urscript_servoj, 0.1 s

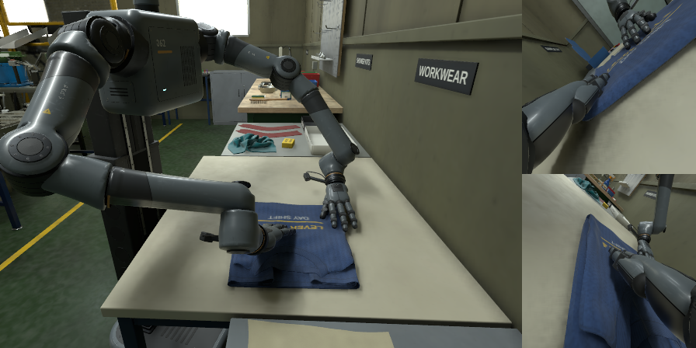R joints 12 55 -40 100 97 -47 -73, 442 -175 779, 6 20 -98, 10 97 20, 28, tips 58 103 74, 33 143 96, 6 153 101, -22 145 97. L joints 69 30 -118 47 -148 -38 -130, 583 64 761, 16 -32 -93, -25 90 -35, 28, tips 58 -103 74, 33 -144 94, 6 -152 103, -22 -144 97. Torso joints 730. Base. Camera 639 -751 1268, -31 87 -39, 94 34 -1
servoj([0.2085, 0.9556, -0.7059, 1.7496, 1.7001, -0.8289, -1.2793]) # right
rq_move(180) # right
set_thumb([0.058, 0.103, 0.074]) # right
set_index([0.033, 0.143, 0.096]) # right
set_middle([0.006, 0.153, 0.101]) # right
set_ring([-0.022, 0.145, 0.097]) # right
servoj([1.2082, 0.5187, -2.0680, 0.8287, -2.5783, -0.6645, -2.2760]) # left
rq_move(181) # left
set_thumb([0.058, -0.103, 0.074]) # left
set_index([0.033, -0.144, 0.094]) # left
set_middle([0.006, -0.152, 0.103]) # left
set_ring([-0.022, -0.144, 0.097]) # left
set_torso([0.730])
set_base([0.000, 0.000, 0.0000])

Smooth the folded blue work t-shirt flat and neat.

servoj([0.2123, 0.9545, -0.7095, 1.7480, 1.6949, -0.8306, -1.2759]) # right
rq_move(183) # right
set_index([0.033, 0.142, 0.097]) # right
set_middle([0.006, 0.151, 0.102]) # right
set_ring([-0.022, 0.144, 0.097]) # right
servoj([1.2023, 0.5041, -2.0739, 0.7866, -2.5884, -0.6774, -2.2535]) # left
rq_move(190) # left
set_thumb([0.057, -0.104, 0.073]) # left
set_index([0.032, -0.139, 0.100]) # left
set_base([0.000, 0.000, 0.0004])
